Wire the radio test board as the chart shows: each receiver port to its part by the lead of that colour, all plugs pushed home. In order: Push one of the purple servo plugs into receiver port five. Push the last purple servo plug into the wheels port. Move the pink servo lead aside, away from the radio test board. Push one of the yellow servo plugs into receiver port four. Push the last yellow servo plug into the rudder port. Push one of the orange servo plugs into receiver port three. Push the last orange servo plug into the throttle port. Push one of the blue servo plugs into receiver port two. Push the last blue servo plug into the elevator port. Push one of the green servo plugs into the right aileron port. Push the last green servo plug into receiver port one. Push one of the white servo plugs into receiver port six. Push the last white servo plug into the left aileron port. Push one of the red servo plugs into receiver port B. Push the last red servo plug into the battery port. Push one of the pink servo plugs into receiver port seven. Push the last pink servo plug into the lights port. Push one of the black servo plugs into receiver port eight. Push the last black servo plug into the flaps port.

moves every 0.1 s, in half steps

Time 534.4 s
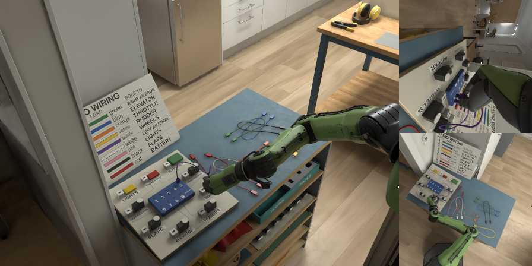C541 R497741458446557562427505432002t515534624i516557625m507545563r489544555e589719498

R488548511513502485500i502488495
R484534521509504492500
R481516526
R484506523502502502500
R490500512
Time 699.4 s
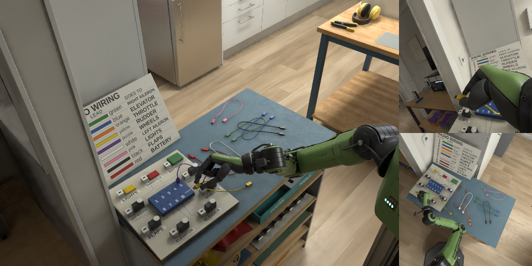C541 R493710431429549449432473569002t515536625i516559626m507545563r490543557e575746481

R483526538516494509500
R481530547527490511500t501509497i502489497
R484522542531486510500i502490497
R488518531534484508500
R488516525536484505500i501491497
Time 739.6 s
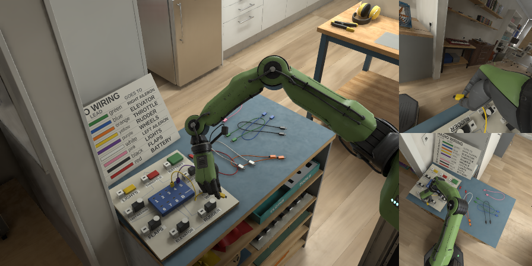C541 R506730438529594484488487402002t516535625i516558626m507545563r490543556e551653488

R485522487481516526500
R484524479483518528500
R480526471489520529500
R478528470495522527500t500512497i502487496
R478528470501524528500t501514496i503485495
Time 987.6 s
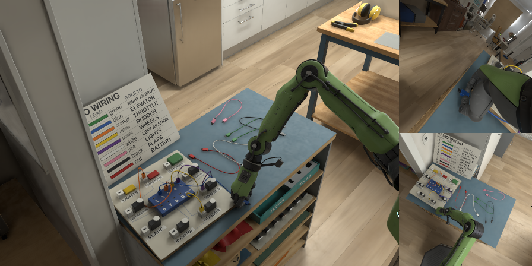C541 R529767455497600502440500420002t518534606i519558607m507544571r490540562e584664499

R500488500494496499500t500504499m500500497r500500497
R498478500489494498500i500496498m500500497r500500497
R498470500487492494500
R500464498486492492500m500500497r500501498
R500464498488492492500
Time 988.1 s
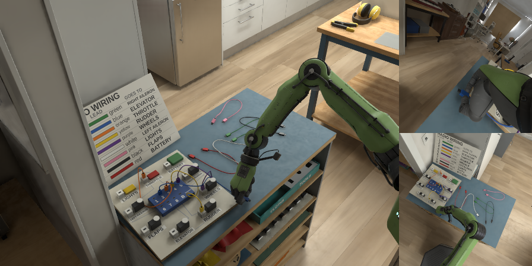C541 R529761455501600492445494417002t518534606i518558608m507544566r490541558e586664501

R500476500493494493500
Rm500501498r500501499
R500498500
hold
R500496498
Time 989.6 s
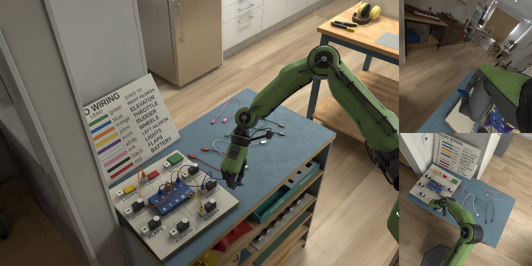C541 R521735449503599489446493416003t518534606i518558608m507545563r490542557e588649493

hold
hold
R503522493503504504500
R504544491504508509500
R506554489503512516500
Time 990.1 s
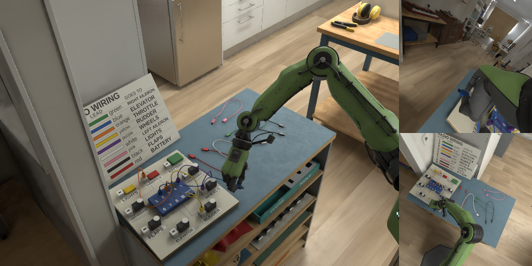C541 R521739448500600491444492418003t518534606i518558608m507545563r490542557e587651494

R506550491504514520500
R507544493506516521500
R505538493510518520500
R505532493516518517500
R503530495519516515500
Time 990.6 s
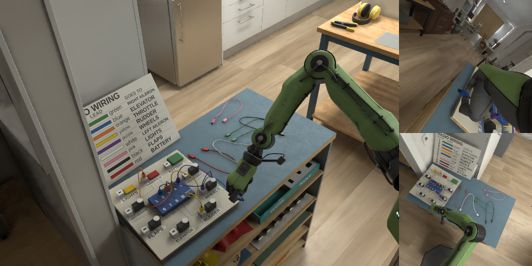C541 R522749447484599497435487425003t518534606i518558608m507545563r490542557e588655497

R504530497525516512500
R502532498526516509500
R502534498525514503500
R501536496518512500500
R500522498512508500500
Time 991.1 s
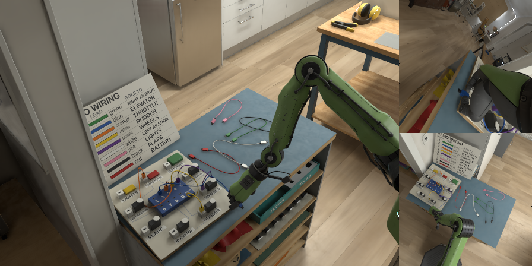C541 R522758447478595521426498433003t518534606i518558608m507545563r490542557e577652484

hold
Ri501495497
R502498500
R502500500
R500508500505508503500
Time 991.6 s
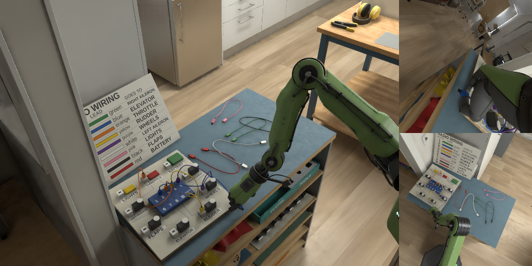C541 R522759447478595524425499434003t518534606i518558608m507545563r490542557e575651482

R498518500510514508500
R498520498512516510500
R499518496510512510500
R502516498505508505500
R502512500
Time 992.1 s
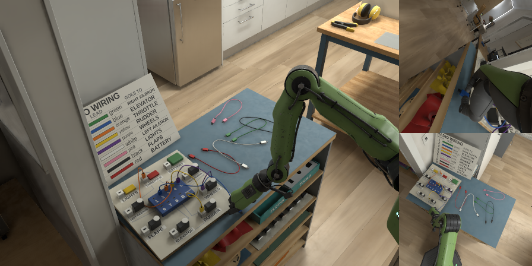C541 R522764447475591533418498442003t518534606i518558608m507545563r490542557e568653472

R500506502
R500502500502500500500
hold
hold
R500500500t501503499i501496498
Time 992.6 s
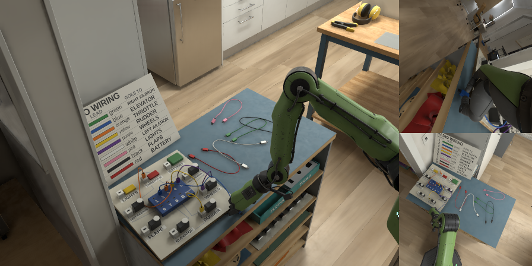C541 R522765447475591534418498442003t518534606i518558608m507545563r490542557e567653471

Rt500501500i500499500
Rt500499500i500501500
Rt500498500i500502500
Rt500496500i500503500
Rt500495500i500504500
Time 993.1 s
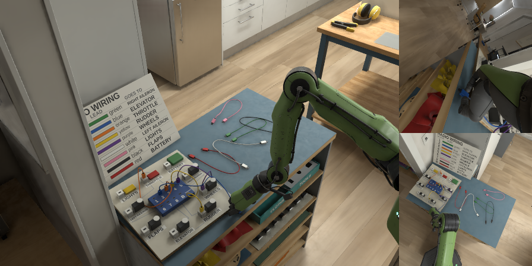C541 R522765447475591534418499442006t518532606i518560608m507545563r490542557e567653471

Rt500497500i499505500m500499502r500499502
Rm500499505r500499505
R500498500m500498507r500498506
R500492500498500500500m500499507r500499506
R500486500m500500505r500499504
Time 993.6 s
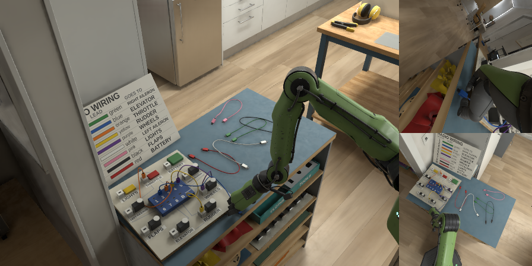C541 R522764447475591533418498442011t518529606i517565608m507543570r490540563e567653471

R500476500496498503500m500501503r500500503
R500468500497496505500m500500502
R502460500495496507500
R502460500496496509500
R500472500
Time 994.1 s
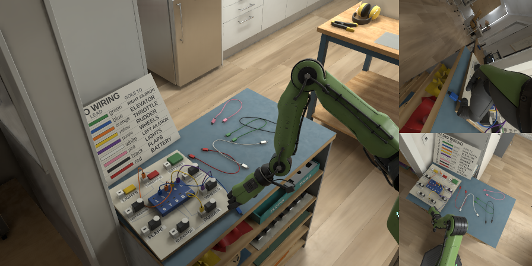C541 R522757447470591529420493441011t518529606i517565608m507543574r490540566e574650480

hold
hold
hold
hold
hold
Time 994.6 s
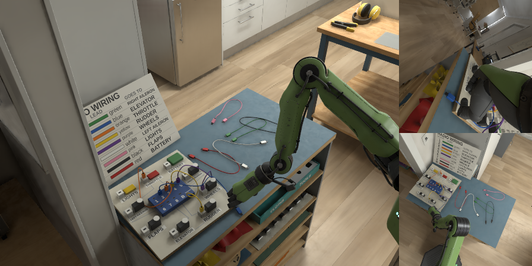C541 R522755447468590529421491440011t518529606i517565608m507543574r490540566e575650481

hold
R500500502500500500500
hold
hold
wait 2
Rt500500501i500501502
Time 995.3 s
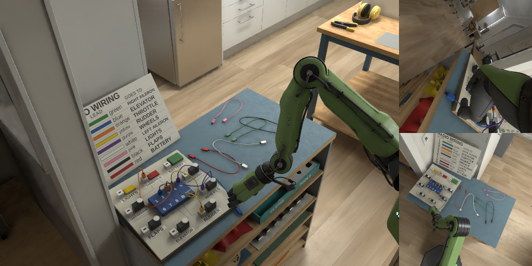C541 R522755447468590529421491440011t518529606i517565608m507543574r490540566e576650481

Rt500494509i498509511
Rt500482517i497524517
Rt499468516i498532513
Rt498468508i500526505
Rt498477500
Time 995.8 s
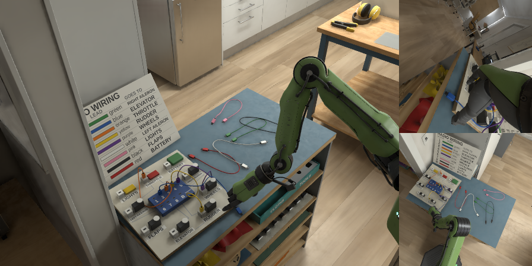C541 R522755447468590529421491440063t517495625i515601625m507543574r490540566e576650481

Rt498489498i501507499
hold
hold
Ri500502499
R502492500500500502500t500508501i500492501
R502480500499498504500t500512501i500488501
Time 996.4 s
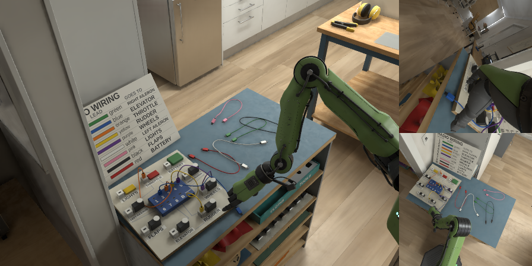C541 R522754447467590528421490440063t515492624i516597626m507543574r490540566e576650482

R502468502498496509500t500515501i500490500
R502460502496496511500t500513500
R502466502496498511500t500513500i500493499
R502480500t500513500i500489500
Rt500512500i500488500
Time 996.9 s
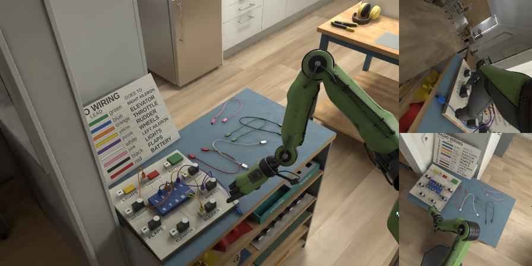C541 R522747447460588525423482438035t515513624i516582626m507543574r490540566e583650490

Rt500510500i500488500
Rt500509500i500488500
Rt500508500i500488500
Rt500509500i499494500
Rt500503500i500494500 B500500501
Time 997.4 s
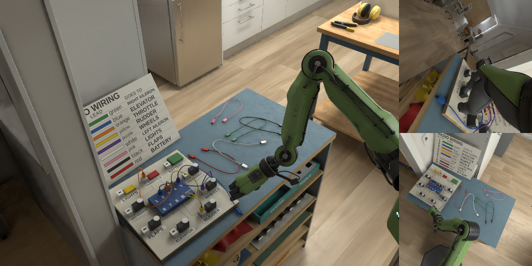C541 R522747447460588525423482438013t515527624i515567626m507543574r490540566e583650490

Rt500503500i500497500 B500500511
Ri500496499 B500500529
Rt501507499i501492498m500500498r500500498 B500500545
R497500496t500501499i500498499m499500500r500500501 B500500549
Rt500504499i500496499m500500499r500500499 B500500539
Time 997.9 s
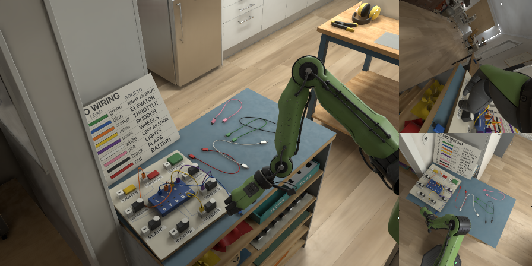C541 R517747430457588520431483430006t516531624i516560624m506543573r490540566e574650482

Rt499499500i499504501m500500502r500500501 B500500521
hold
R503498504
hold
hold
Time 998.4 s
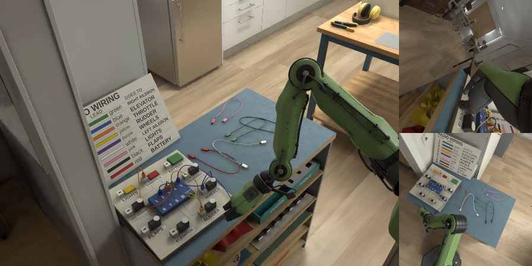C541 R516747427456588519433482428008t515530624i515563625m507543575r490540566e571650478

hold
R500498500
R500492500e500492500
R500486500e500486500
R500488500e500488500
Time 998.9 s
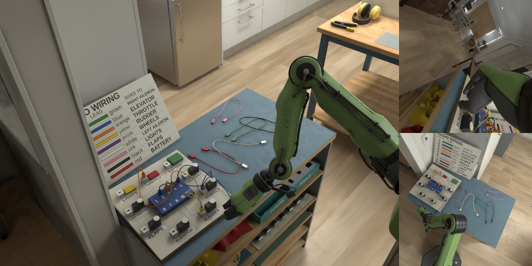C541 R516745427457588519433483428008t515530624i515563625m507543575r490540566e571649478

hold
hold
R503500518499498506500
R505502534498496511500
R501506535489494508500
